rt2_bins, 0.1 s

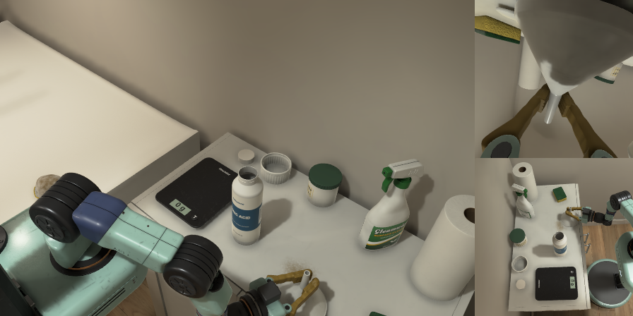R 346 -303 89, 94 -34 -6, 34 94 0, 7. Camera -79 -467 828, 56 47 -68, 65 -76 1

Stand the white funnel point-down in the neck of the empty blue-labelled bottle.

0 133 129 134 128 128 135 239
